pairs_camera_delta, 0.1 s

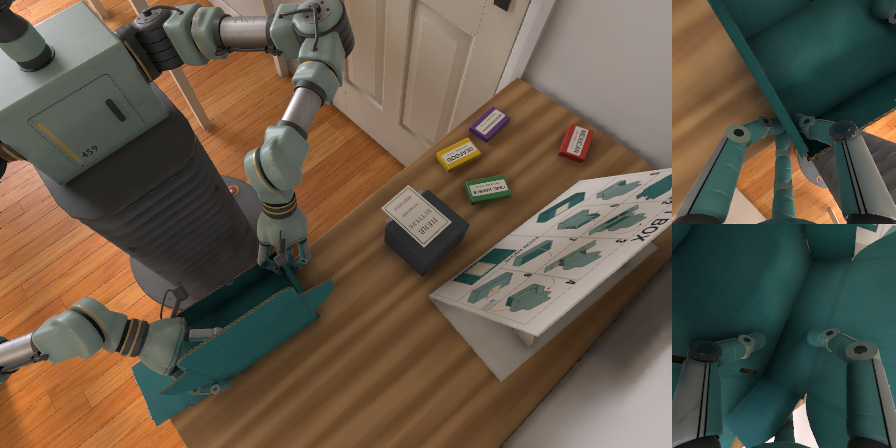R -194 241 753, 85 33 42, 35 25 -90, 59, tips 0 -32 145, 33 19 146, -36 23 147. L -95 80 827, 2 72 70, -83 40 -39, 5, tips 0 18 146, 6 -4 144, -5 -5 145. Base. Camera 804, -7 -42 -90

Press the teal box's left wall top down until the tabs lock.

R: position x=-3 y=+2 z=+15 rotation rx=+0.3 ry=-0.6 rz=+0.5 grip=-36 thumb thumb_x=+0 thumb_y=+12 thumb_z=-3 index index_x=-21 index_y=-12 index_z=-7 middle middle_x=+23 middle_y=-16 middle_z=-8 | L: position x=+0 y=+1 z=+0 rotation rx=-0.1 ry=-0.2 rz=+0.0 grip=-5 thumb thumb_x=+0 thumb_y=-10 thumb_z=-4 index index_x=-9 index_y=+6 index_z=-6 middle middle_x=+9 middle_y=+7 middle_z=-6 | base forward=+0 left=+0 turn_left=+0.0
